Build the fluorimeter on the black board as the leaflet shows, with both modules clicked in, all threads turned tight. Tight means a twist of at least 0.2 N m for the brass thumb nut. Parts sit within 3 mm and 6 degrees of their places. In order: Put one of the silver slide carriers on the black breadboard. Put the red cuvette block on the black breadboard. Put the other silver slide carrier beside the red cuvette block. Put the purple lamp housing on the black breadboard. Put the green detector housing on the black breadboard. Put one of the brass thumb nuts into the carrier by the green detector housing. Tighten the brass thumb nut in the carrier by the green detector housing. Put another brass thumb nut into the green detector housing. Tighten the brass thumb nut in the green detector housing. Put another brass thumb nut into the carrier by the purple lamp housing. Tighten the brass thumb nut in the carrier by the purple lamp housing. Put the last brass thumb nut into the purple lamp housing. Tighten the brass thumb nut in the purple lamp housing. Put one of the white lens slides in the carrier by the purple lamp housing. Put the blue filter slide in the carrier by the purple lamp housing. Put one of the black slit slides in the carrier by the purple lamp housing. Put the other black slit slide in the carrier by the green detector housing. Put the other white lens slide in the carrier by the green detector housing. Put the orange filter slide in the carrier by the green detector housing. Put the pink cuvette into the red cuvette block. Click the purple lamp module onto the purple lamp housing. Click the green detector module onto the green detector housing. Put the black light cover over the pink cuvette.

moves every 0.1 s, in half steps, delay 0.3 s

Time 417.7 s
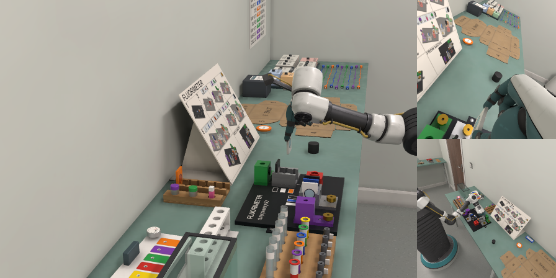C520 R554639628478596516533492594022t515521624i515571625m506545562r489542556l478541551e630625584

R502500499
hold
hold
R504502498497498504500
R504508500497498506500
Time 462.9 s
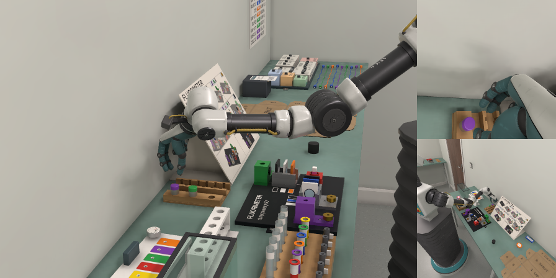C520 R473653605500600500431500573031t514524624i524570625m506570625r490540566l479539559e572610585

R504530498
hold
hold
hold
hold
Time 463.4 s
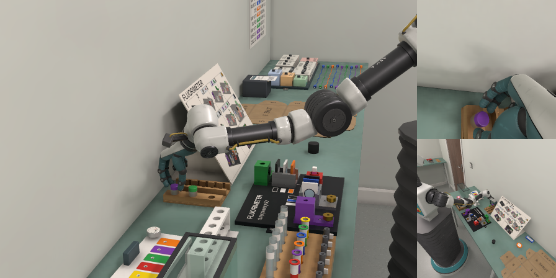C520 R473665605500600500431500572031t514524624i524570625m506570625r490540566l479539559e572610584

hold
hold
R503494501
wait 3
R504498498t501506500i500496500m500495500
hold
R504498498t500506500m500495500
Rt500505500i500496500m500495500
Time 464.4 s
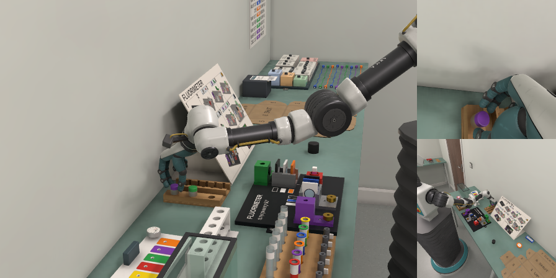C520 R473665605500600500431500572031t514524624i524570625m506570625r490540566l479539559e572610584

Rt500499500m500495500
Ri500496501m500498500
Rt500504499i499500500
Rt501511497i499498499m500498499r500500498l500500499
Rt501516496i499496498m500496498r500500497l500500497
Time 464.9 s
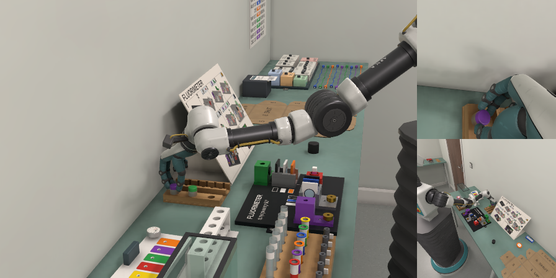C520 R473665605500600500431500572019t515530625i524564625m506563626r490540566l479539559e572610584

Rt501515496i499494498m500494497r500500497
R504490498t500511497r500500497l501500497
R504482498t500508498i499495499m500495498r500500497
R504462498r500500497l501501498
R506442499502498499500r500500497l500500498
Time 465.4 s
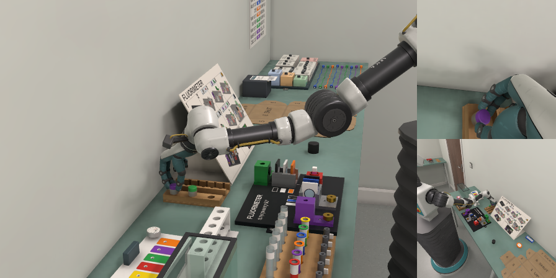C520 R473665605500600500431500572016t515532624i524564625m506563625r490540563l479539557e572610584

R520430491502486499500t500509497l500500498
R540436481500474500500r500501497l500500498
R558456473500462500500
R563472470500456500500t501512497i499495498m500494498l500501499
R565484469500454500500t501513497i499494498r499501499l500501499
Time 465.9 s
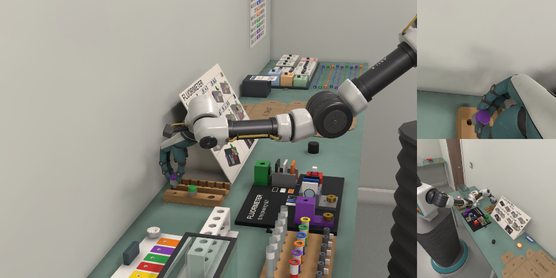C520 R474656605500600500429500570016t515532624i524564625m506563625r490540559l479540553e573612585

R562488468500456500500t501514496
R562490468500456500500m500493497r500501499l500501499
R562490468499454498500t501513496r500502499
R563490470499454498500
R563490470500456500500
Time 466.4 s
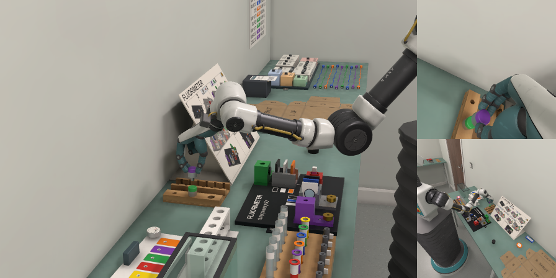C520 R488650598500600500410499543016t515532624i524564625m506563625r490541557l478541552e587625589

R563490470500456500500
R565490469500454500500
R562490468500454500500
R564492467499454498500
R562490468499456498500
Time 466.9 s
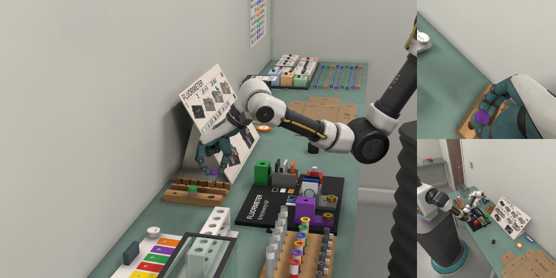C520 R502649591500600501400500508016t515532624i524564625m506562625r490543556l478542551e600633594

R563490470499456498500
R563490470500456500500
R563490470500456500500
R562490468500454500500
R562490468499454498500
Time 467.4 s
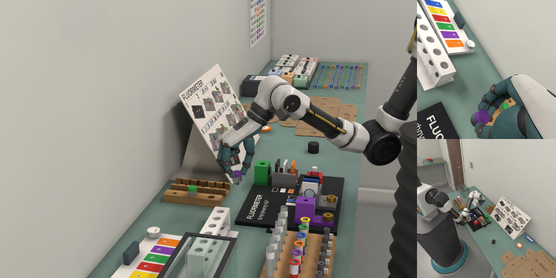C520 R517647584500600501404500472016t515532624i524564625m506562625r490543556l478542551e609636600

R562492468499456498500
R562492468499456498500
R561490469500456500500
R562490468500456500500
R561490469500456500500
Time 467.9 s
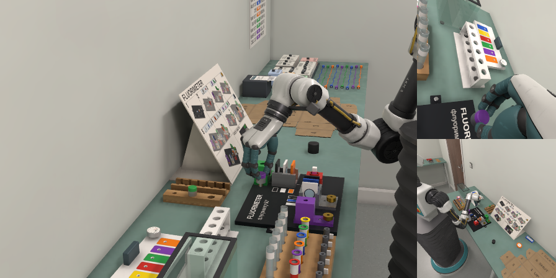C520 R531646577499600501420500440016t515532624i524564625m506562625r490543556l478542551e616637607

R562492468499454498500
R561492469499454498500
R561494469499456498500
R551510472499464498500
R539528476500472500500
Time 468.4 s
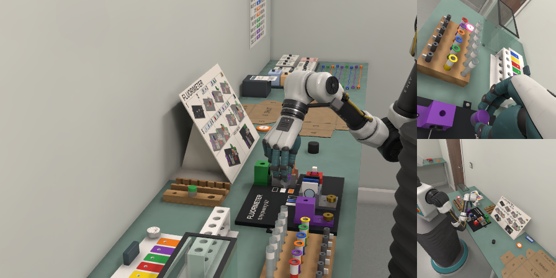C520 R545644571499600501447500415016t515532624i524564625m506562625r490543556l478542551e621637610

R524528485500484500500
hold
hold
hold
hold
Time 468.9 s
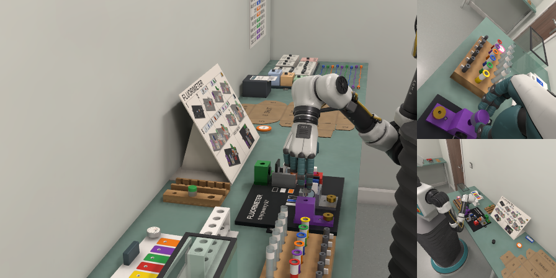C520 R556647565499600500472500404016t515532624i524564625m506562625r490543556l478542551e626639606

hold
hold
R497498495
R497500495
hold
hold
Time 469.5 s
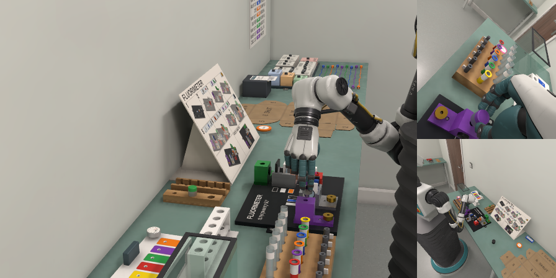C520 R557648565499600500472500404016t515532624i524564625m506562625r490543556l478542551e627639606

hold
R497498499498498501500
R496498500499498503500
R496504502
R500510500
R501514497
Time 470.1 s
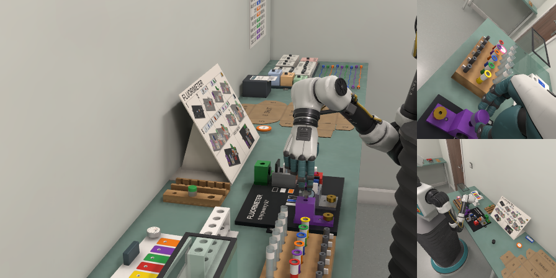C520 R556648565499600499473499404016t515532624i524564625m506562625r490543556l478542551e626639606

R500514496
R500514496
R501516497
R501514497
hold
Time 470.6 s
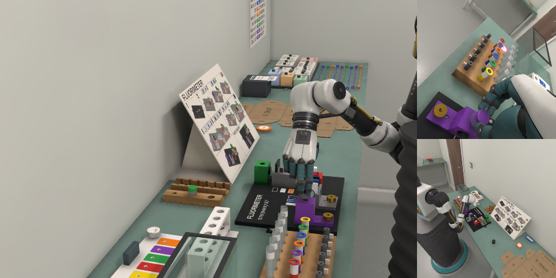C520 R555651565498600499473499404016t515532624i524564625m506562625r490543556l478542551e627639606

R499506498
hold
hold
R500506500t502521493i499490497m499490496
R501508502t503528488i498486495m499487494
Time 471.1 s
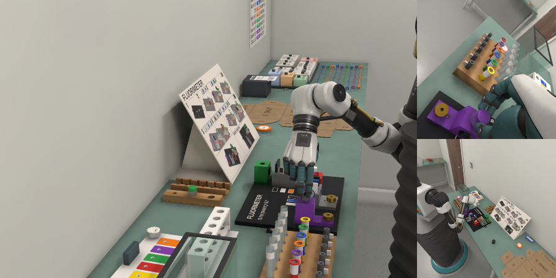C520 R555652565498600499473499404015t515532624i524564625m506562625r490543556l478542551e628639606

R501516502t503528488
R500524504t503528488m500486494
R500532504i498486495
R503536505t504529488
R502532504
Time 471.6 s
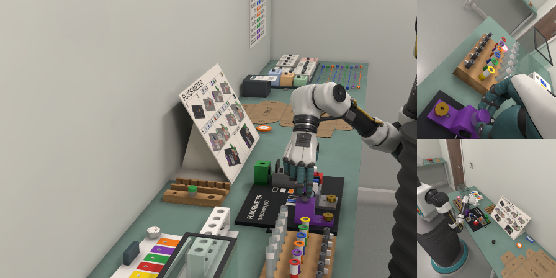C520 R555653566497600499473498404014t514534624i524563625m506562625r490543556l478542551e629639607

R501528502
R500510500
R499496498
R498494496
hold
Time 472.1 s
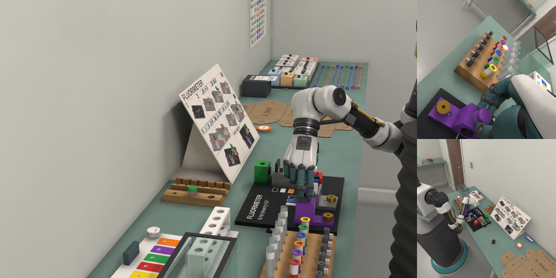C520 R556655566496600498473498404014t514533624i525563624m506562624r490543556l478542551e630639608

R501496497
hold
Rt503526489i496488496m499487494
Rt501513495i498494498m500493497
Rt501500500i501500500m501500500
R499494498t500498500i501502500m500502500
Rt500496500i500504500m500504500
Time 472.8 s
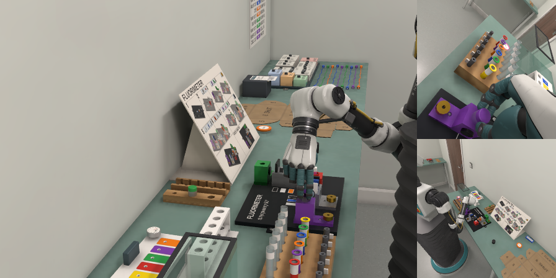C520 R556654566498600499473499404014t515534624i525564625m506562625r490543556l478542551e629639607

R502480499t500492500i499507500m500507500r500499502l500499501
R499458498i499507500r500497503l501497503
R479448507500508500500i499502500m500503500r500498506l501498505
R446456523500522500500i499499500r500499504
R416474539499536498500l500500502
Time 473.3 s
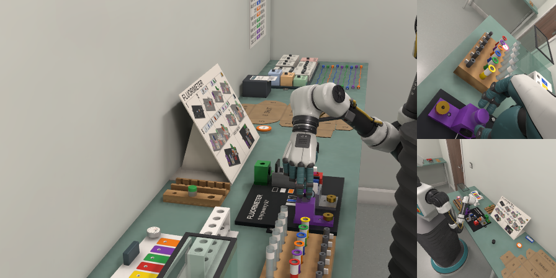C520 R556652566498600500473499404028t515526624i525570625m506569625r490542557l478541551e629639607

R401486548500542500500r500500502l500500502
R395494551500546500500r500500502
R395496551500546500500r500500502
R394496549500546500500r500500502l500500502
R394496549500546500500r500500502
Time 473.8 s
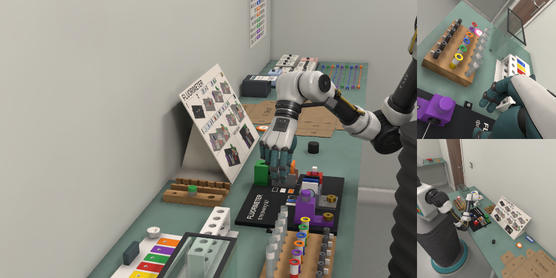C520 R540645574499600500452499412032t515523624i524570625m506570625r490540563l478539557e618634616

R394496549503546501500r500500502
R395496551503546501500l501500501
R395496551501546502500
R397496550500546500500
R397500550500546500500
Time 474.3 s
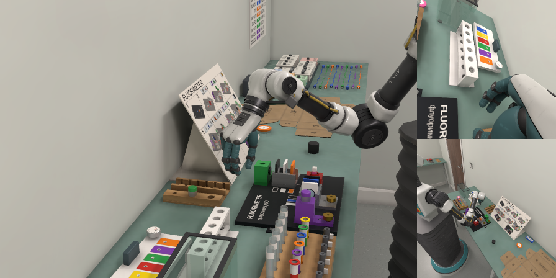C520 R516644586500600500424500435032t515523624i524570625m506570625r490540566l478539559e605630616

R397504550500544500500
R413522541501538502500
R440546528503526501500
R472552511503514501500
R492534502
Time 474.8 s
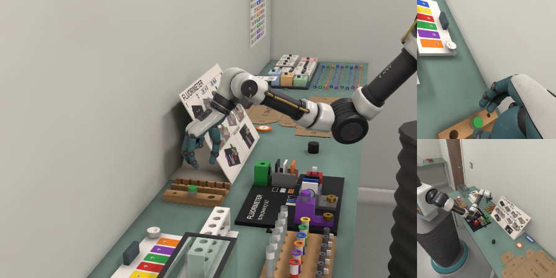C520 R491645598501600499406500466032t515523624i524570625m506570625r490540566l479539560e590624610

hold
hold
hold
hold
hold
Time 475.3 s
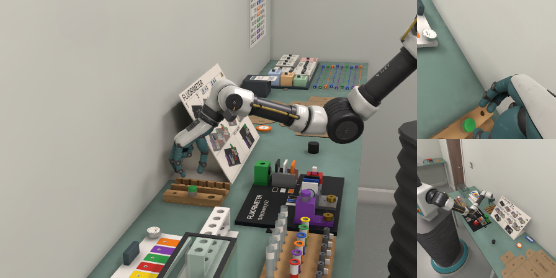C520 R485653601500600500403500475032t515523624i524570625m506570625r490540566l479539560e586622605

hold
hold
R504496500
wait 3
R502524499500502500500
R503550501
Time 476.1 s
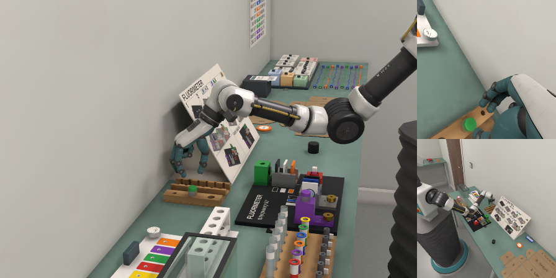C520 R485653601500600500403500475032t515523624i524570625m506570625r490540566l479539560e586622605

R504566500
R503552501
R504530498
hold
hold
hold
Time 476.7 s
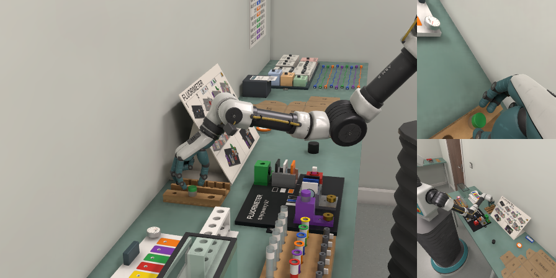C520 R485663601501600500403501476032t515523624i524570625m506570625r490540566l479539560e587623604

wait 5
R502496499t500504500i499496500m500495500
R502498499
Rt500504500i500496500m500495500
Rt500504500i500496500m500495500
R502496499i500496500m500495500
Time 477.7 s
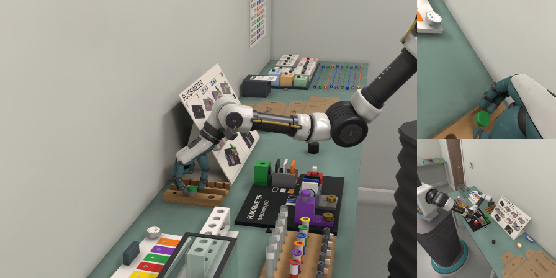C520 R486665601500600500403500476028t515525624i524568625m506568625r490540566l479539560e588624604

Rt500504500i500496500m500495500
Rt500499500i500496500m500500499
Ri500496500m500501499
Rt500502499i500501500m500498499
Rt501509498i499499499m500495499r500500499l500500499
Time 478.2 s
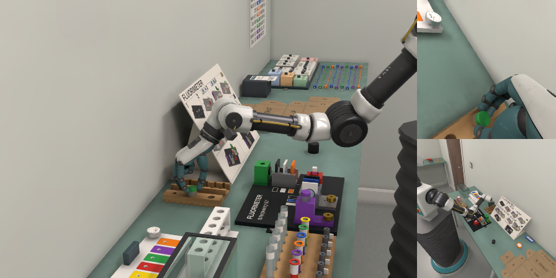C520 R485665601500600500403500476019t515529625i524562625m506562626r490540566l479539560e588624604

R504490498t501513497i499497498m500493498r500500497l500500497
R504482498i499496499l501500497
R504462498t501510498r500500497
R504442498m499494498r500500497l501501497
R499412489501498502500t500510498
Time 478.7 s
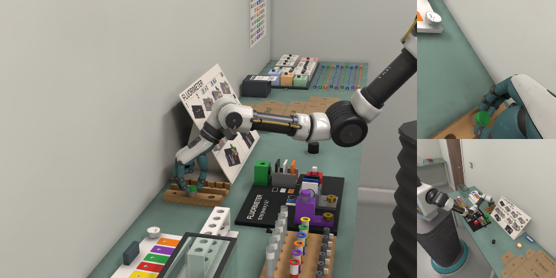C520 R486664601500600500403500476017t515530624i523562625m507561625r490540564l479539558e588624604

R498402476501494502500r500500497l500500498
R495420453501488502500r500500497l500500498
R493456438500484500500
R494486448
R498494476r500501498l500501499
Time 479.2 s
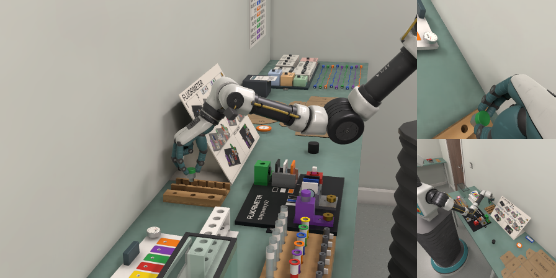C520 R485649599499600500403499474017t515530625i523562625m506561625r490540560l479540554e586622605

hold
R503496501498500501500
Rr499501499l500501499
hold
hold
